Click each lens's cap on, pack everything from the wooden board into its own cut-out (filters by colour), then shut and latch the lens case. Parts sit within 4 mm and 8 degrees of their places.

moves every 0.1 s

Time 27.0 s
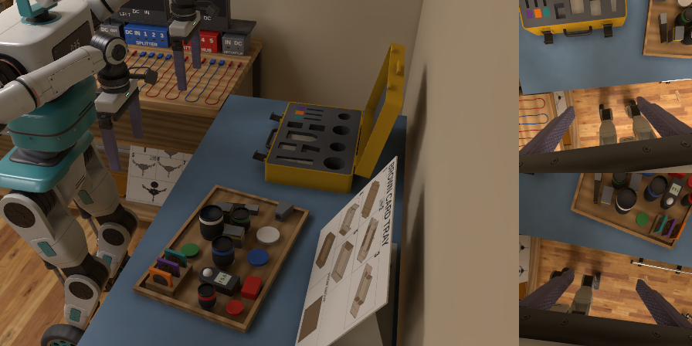C537 R421683512500600500481500402128e371626457 L451672589500600500481500402128e431611661

hold
B501500497
B505500489
B511500478
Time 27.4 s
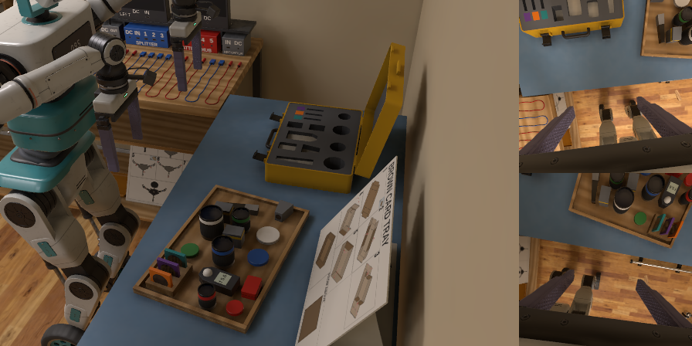C537 R420683510500600500479500402128e370626456 L452671586500600500479500402128e433611660

B517499466
B521499456
L500500498 B525499448
R499500499 B528499441
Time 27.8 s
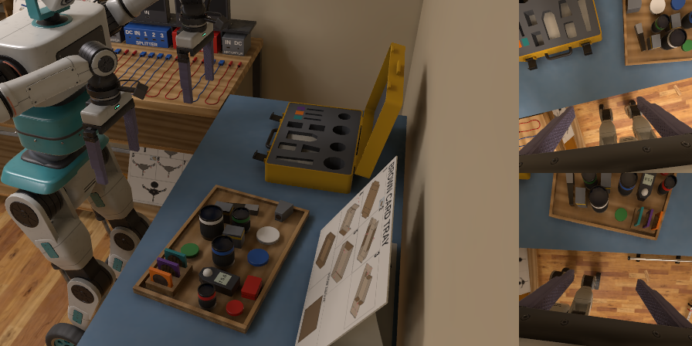C537 R418683496500600500465500406128e361626451 L461671567500600500465500406128e450611645

B532498434
B534498429
B535497426
B536497424
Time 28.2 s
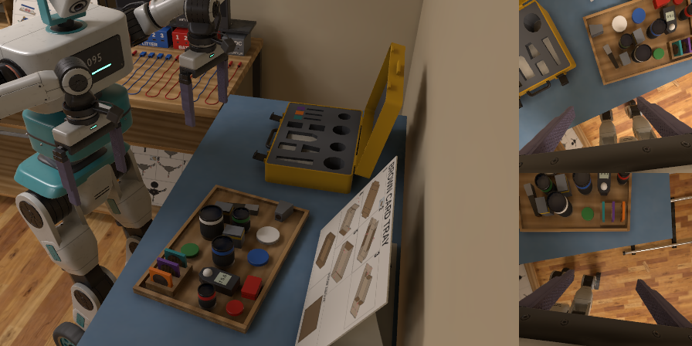C537 R411683477500600500445500417128e345626446 L468671536500600500445500416128e474611615

R499500500 B536497424
L500500499 B535498425
B534498429
B532498434
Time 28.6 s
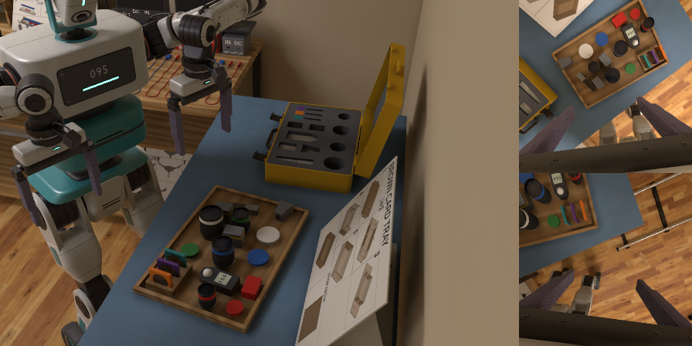C537 R399683459500600500427500431128e328626444 L468671504500600500428500431128e492611578

B528498440
B524499448
B521499457
B516500466
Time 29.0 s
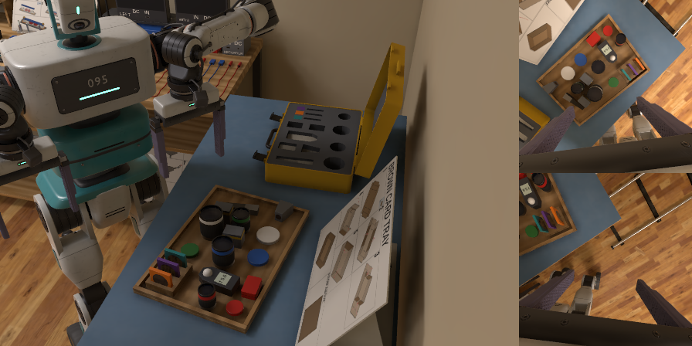C537 R388683449500600500418500443128e315626445 L464671483500600500418500443128e500611550

R501500500 L501500501 B511500477
B506500488
R501499501
hold
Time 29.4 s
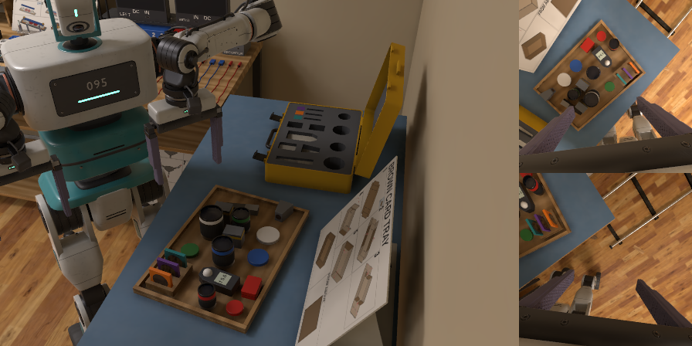C537 R386683447500600500416500446128e312626445 L463671478500600500416500446128e501611543

hold
hold
hold
L499514500500500500490
L498530500500501500472
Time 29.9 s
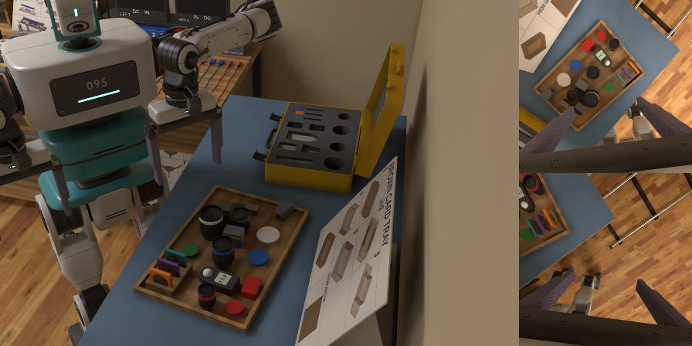C537 R386683447500600500416500446128e312626445 L463674479500600500416500445128e502612543

L498544499
L497553499500502500463e506520493
L496556499e505521492
L496556499500502500483e504523491
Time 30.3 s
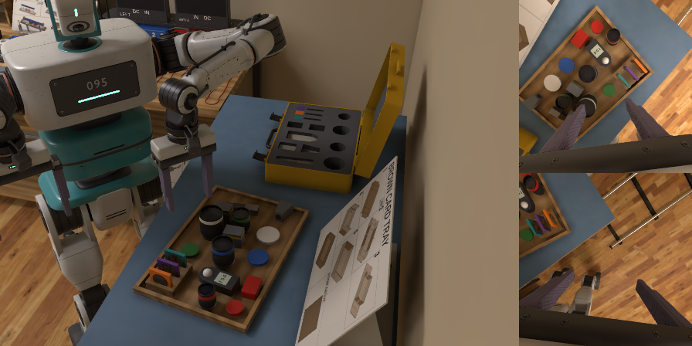C537 R386683447500600500416500446128e312626445 L462693478500600500415500448083e504621539

L497556499e502525489
L497553499500502500492e501524490
L497543500e501519493
L498531500
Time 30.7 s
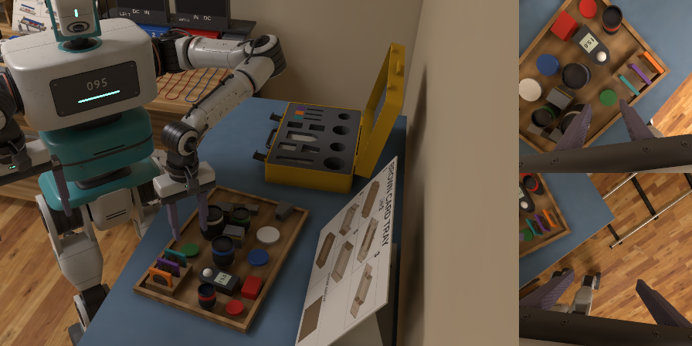C537 R386683447500600500416500446128e312626445 L460719478500600501413501450057e504631535

L499516500
L500505500
hold
hold
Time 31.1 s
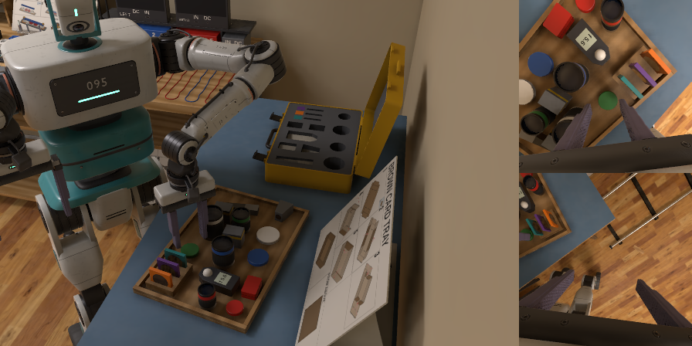C537 R386683447500600500416500446128e312626445 L460723478500600501414501450057e504634534

L499509497
L497519495499501500500
L497519496
L500513499
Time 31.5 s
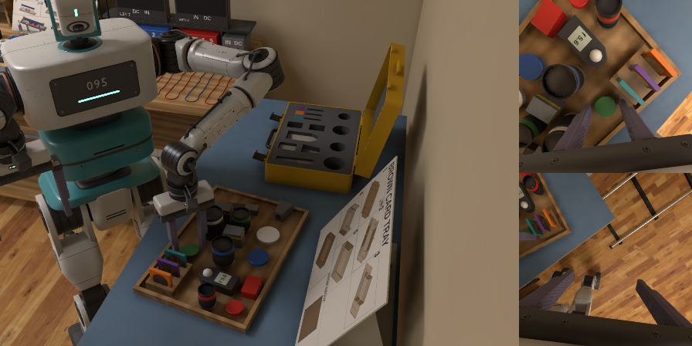C537 R386683447500600500416500446128e312626445 L459730476500600500413500451057e503637532

L500507500
hold
L500500500
L500500500500500500460
L500500500500500500460
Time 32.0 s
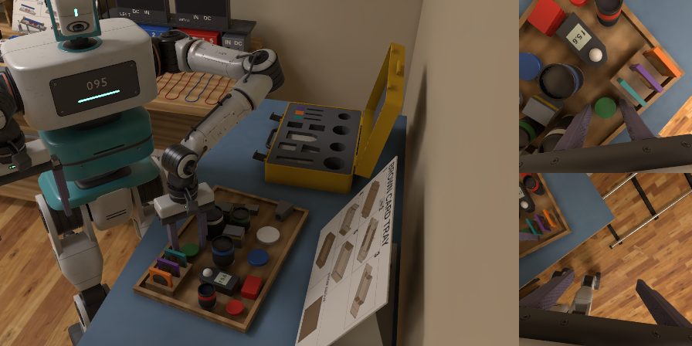C537 R386683447500600500416500446128e312626445 L459731476500600500413500451057e503638532

L500500500500500500460
hold
L500499500500500500460
L500499500500500500490
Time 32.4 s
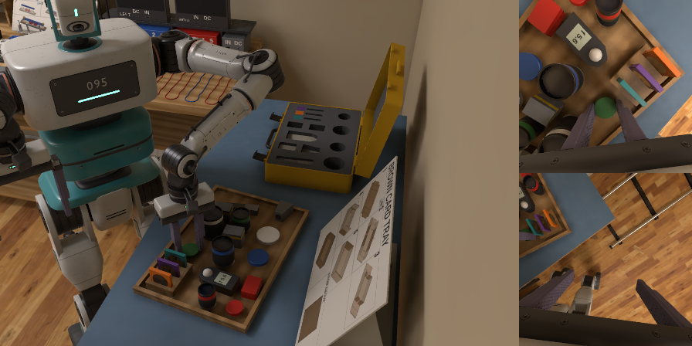C537 R386683447500600500416500446128e312626445 L459731476500600500413500451043e503638532

L500500500500500500490
L500500500500500500490
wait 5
L500483500
L501464500e501479507
L505451504e503472513
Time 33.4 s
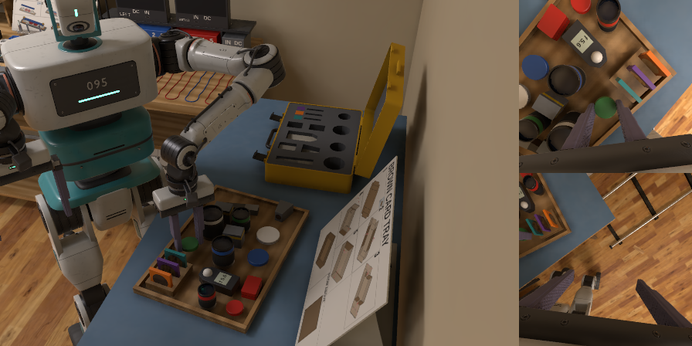C537 R386683447500600500416500446128e312626445 L459723476500600499413500451043e504634533

L511448509
L529467520
L546489531
L553500537e525504553
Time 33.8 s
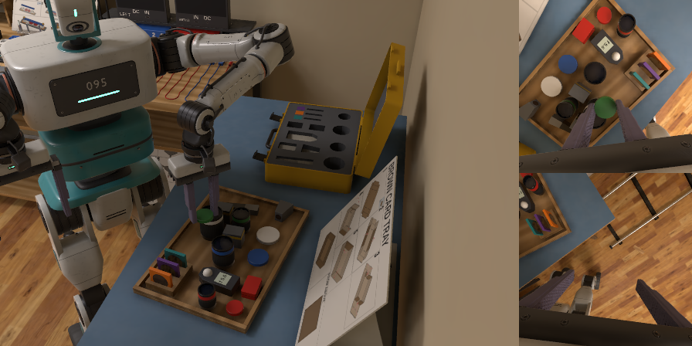C537 R386683447500600500416500446128e312626445 L468708483500600499413500451043e511628548

L551502536e519504551
L539508527
L525514517
L512511508
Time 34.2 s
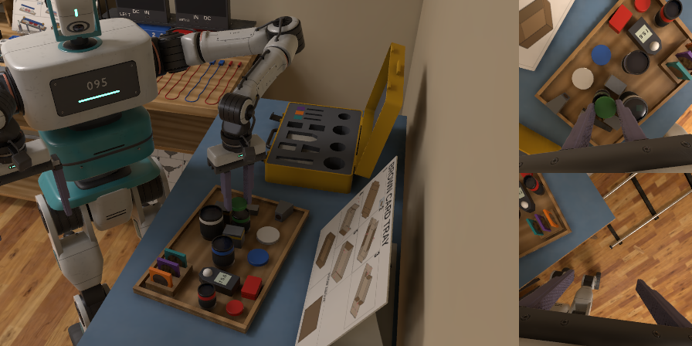C537 R386683447500600500416500446128e312626445 L489712497500600499413499451043e518631566

hold
hold
L500500500
L500501500
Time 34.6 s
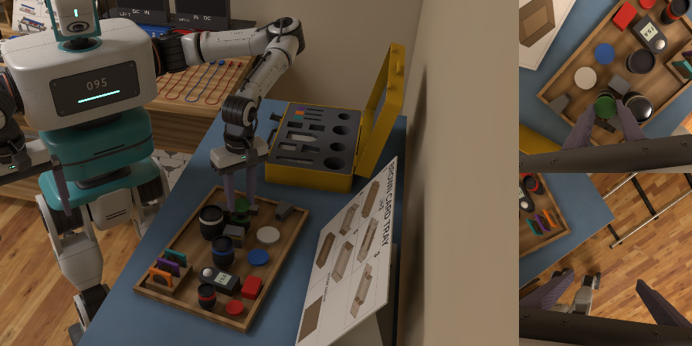C537 R386683447500600500416500446128e312626445 L490713497500600500413500451043e518632566

L500506500
L499510500
L499511500
L500511500
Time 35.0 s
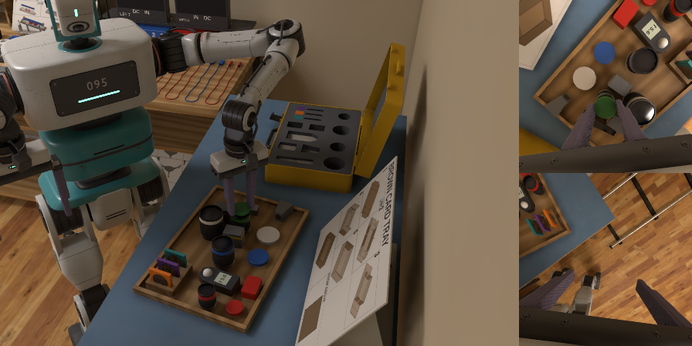C537 R386683447500600500416500446128e312626445 L490716498500600500413500450043e518633565

L500511500
L500511500
L500512500
hold
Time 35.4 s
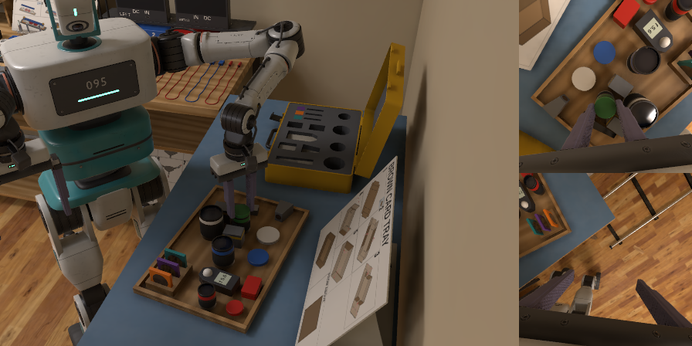C537 R386683447500600500416500446128e312626445 L490718497501600499413500450043e518634565

hold
hold
L500505500
L500500500501500501510
L500499500
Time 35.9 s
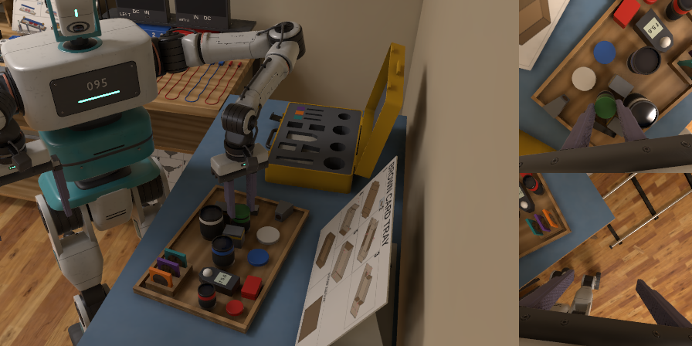C537 R386683447500600500416500446128e312626445 L490717497500600500413500450043e518634565

hold
hold
L500497500
L500485499e499491503
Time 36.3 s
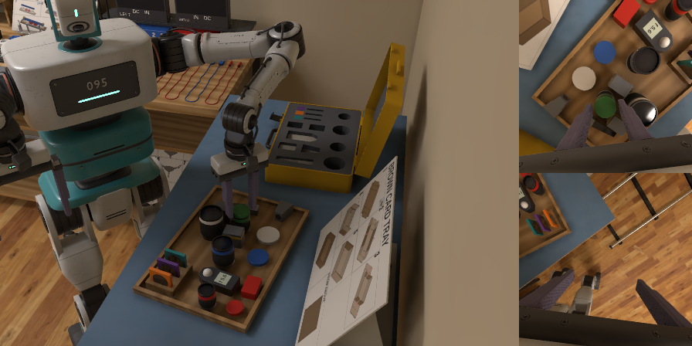C537 R386683447500600500416500446128e312626445 L490716498500600500413500450053e518634565

L504473498500500500508e498486504
L523475490
L540488482500500500507
L539512483
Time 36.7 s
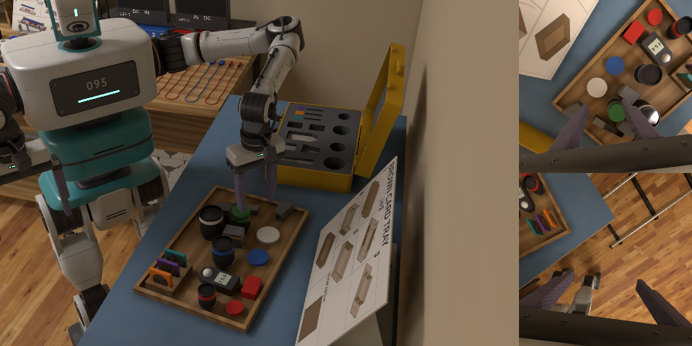C537 R386683447500600500416500446128e312626445 L499708493500600500413500450068e517631565

L528531488500500500503
L514536494
L504532499e501510497
L501519500
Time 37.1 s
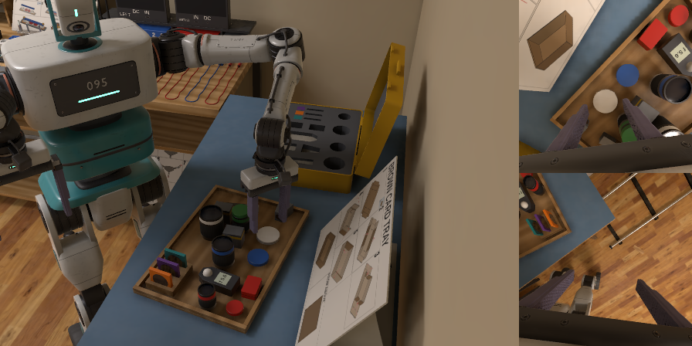C537 R386683447500600500416500446128e312626445 L507722490499600501413500450071e518637562

L500506500
hold
hold
L500511500
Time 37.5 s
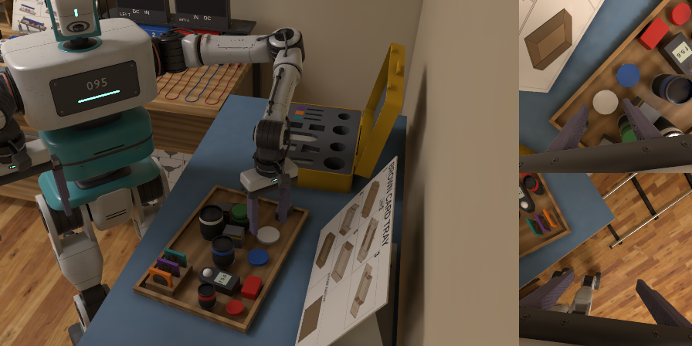C537 R386683447500600500416500446128e312626445 L507723490500600500413500451071e518637562

L500521500
L500520500
L500513500
L500506500
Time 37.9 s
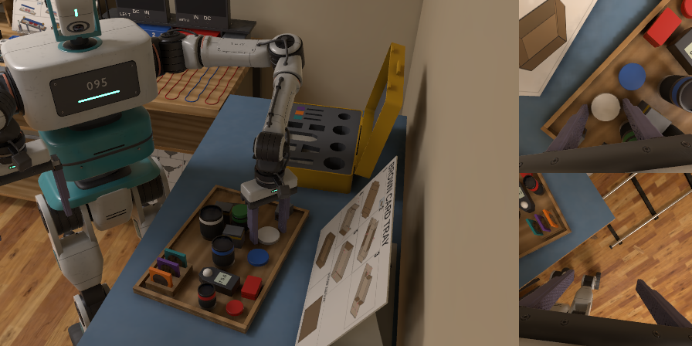C537 R386683447500600500416500446128e312626445 L507731490500600500413500451071e518641561

L499502500
hold
L500500500500500500460
L500500500500500500460
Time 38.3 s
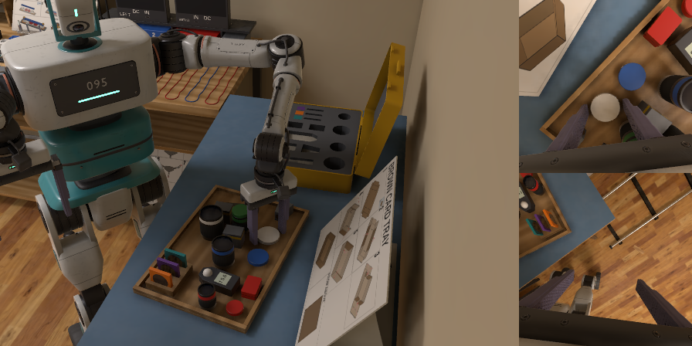C537 R386683447500600500416500446128e312626445 L507731490500600500413500451070e518641561

L500500500500500500460
L500500500500500500460
L500500500500500500490
L500500500500500500490
L500500500500500500490
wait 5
L500485500
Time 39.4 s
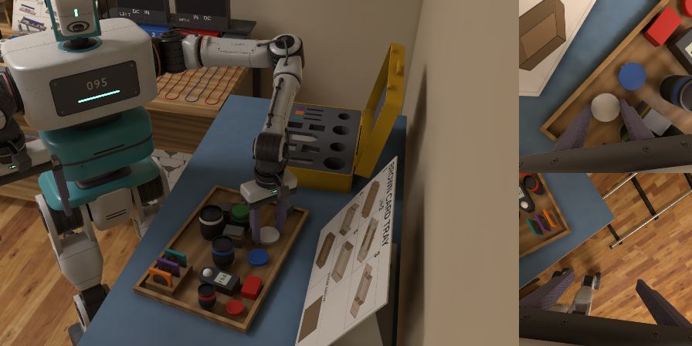C537 R386683447500600500416500446128e312626445 L507731490500600500413500451057e518641561

L499468500
L495454501e499480508
L488450502e497476505
L469464503e496481499
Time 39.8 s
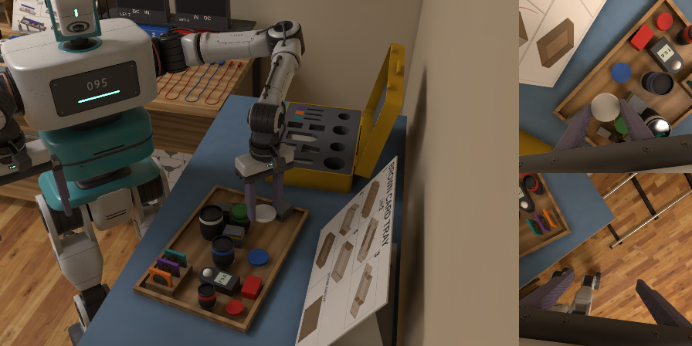C537 R386683447500600500416500446128e312626445 L502711490500600499413500450057e518633564

L450484505e496489492
L442496506e495492486
L443499505e493491482
L453501505
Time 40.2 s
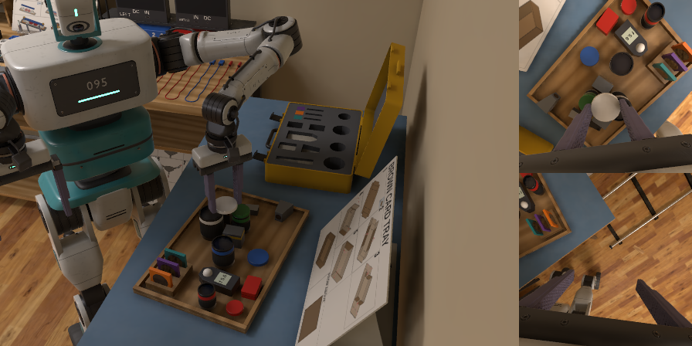C537 R386683447500600500416500446128e312626445 L478709493501600500413501451057e515628558

L466503504
L482502501
L495501500
hold
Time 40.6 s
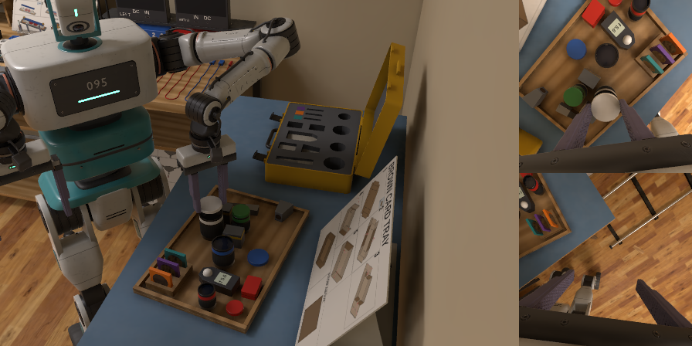C537 R386683447500600500416500446128e312626445 L471709494500600500413500451057e513627554

hold
L500505499
L500510499
L500511499
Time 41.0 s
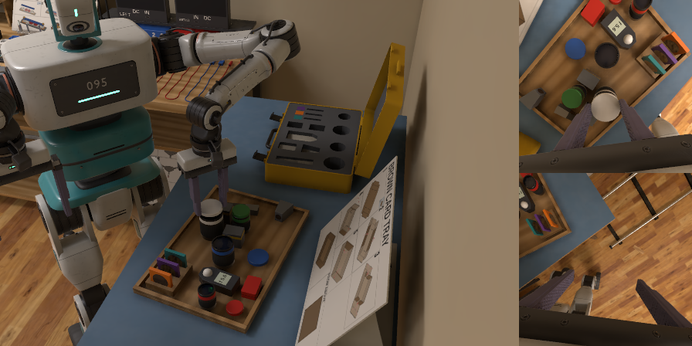C537 R386683447500600500416500446128e312626445 L471712493500600500413500451057e514628554

L500510500
L500511500
L500511500
L500511500
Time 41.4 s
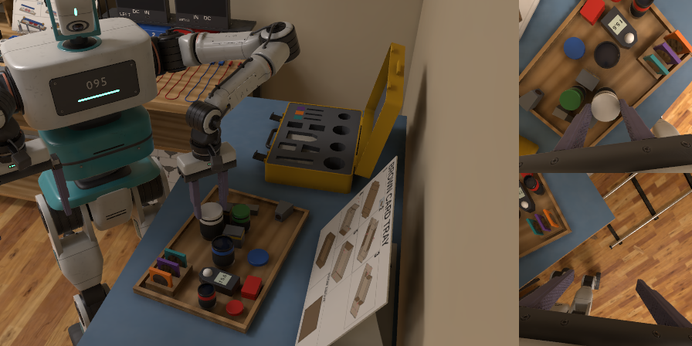C537 R386682447500600500416500446128e312626445 L471714493500600500413500450057e514630553

hold
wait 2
L500505500
L500500500500500500510
L500499500
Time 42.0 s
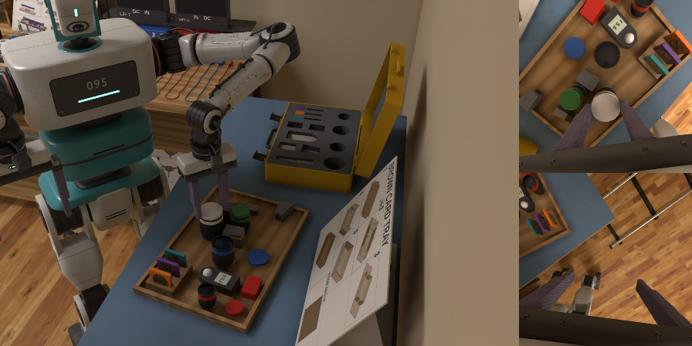C537 R386683447500600500416500446128e312626445 L471714493500600500413500450057e514630553

hold
hold
hold
hold
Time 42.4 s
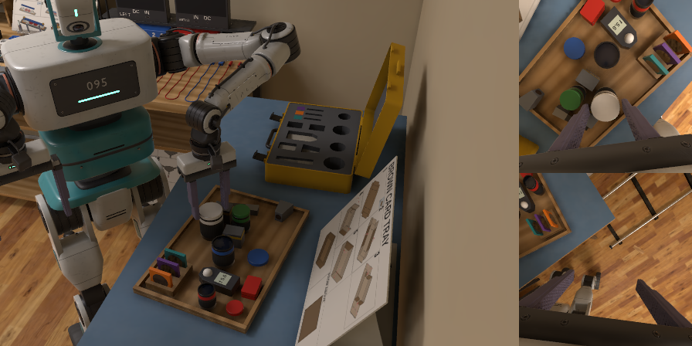C537 R386683447500600500416500446128e312626445 L471714493500600500413500450067e514630553

L500497500
L500485500
L503475498
L517476487e498489503
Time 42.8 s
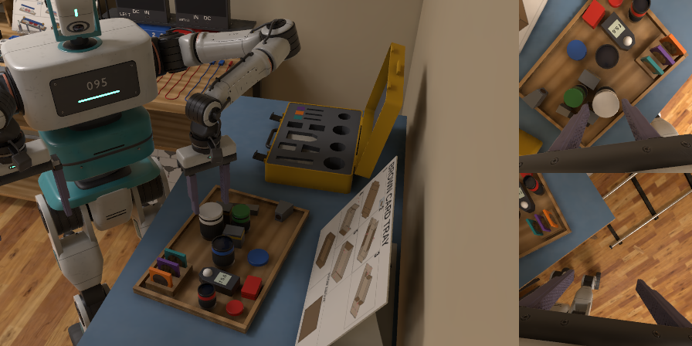C537 R386683447500600500416500446128e312626445 L472708493500600500413500450067e514628554

L532482476
L541491469
L544498467500500500497
L545503467e495506483
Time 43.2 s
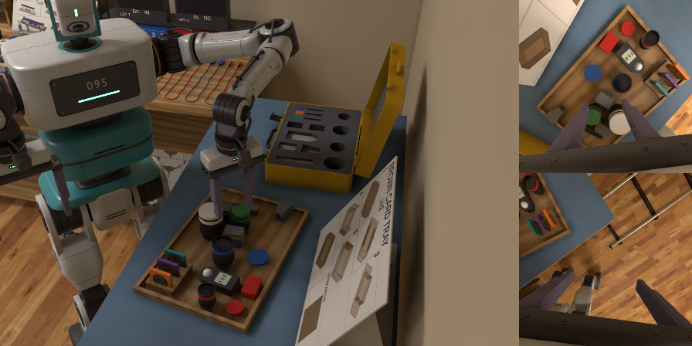C537 R386683447500600500416500446128e312626445 L488703481499600501413500450067e512628551

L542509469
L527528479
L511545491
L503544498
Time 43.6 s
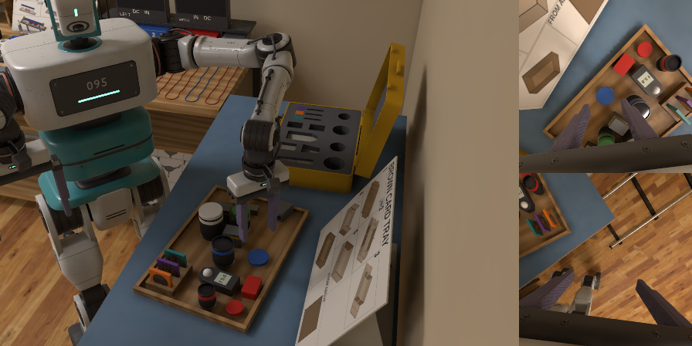C537 R386683447500600500416500446128e312626445 L501714471499600501413500451064e511635544

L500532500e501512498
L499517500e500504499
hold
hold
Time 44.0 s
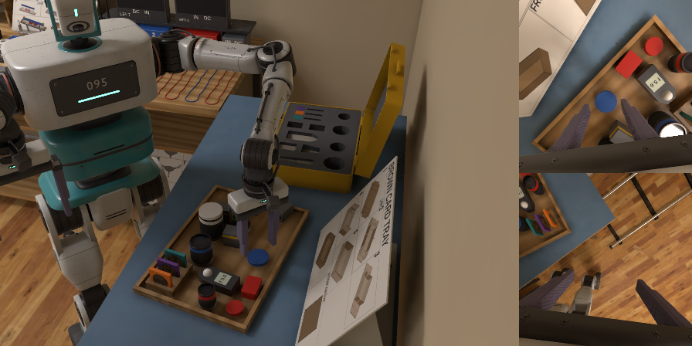C537 R386683447500600500416500446128e312626445 L501723471500600500413500450064e511638544

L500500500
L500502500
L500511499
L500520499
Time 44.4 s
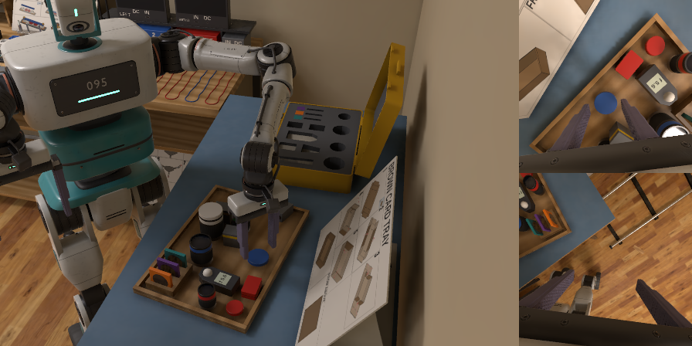C537 R386683447500600500416500446128e312626445 L500726471500600500413500450064e511639543

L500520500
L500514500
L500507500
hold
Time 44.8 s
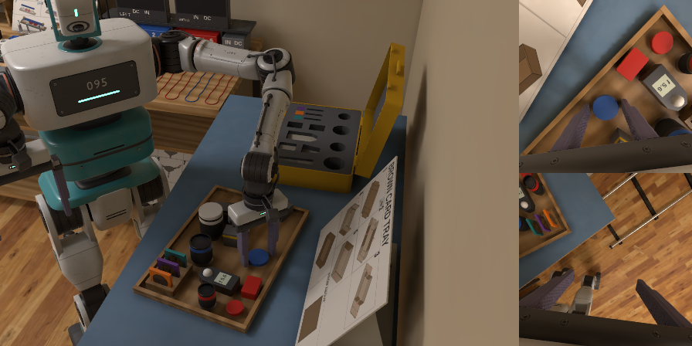C537 R386683447500600500416500446128e312626445 L501731471500600500413500450064e511642542

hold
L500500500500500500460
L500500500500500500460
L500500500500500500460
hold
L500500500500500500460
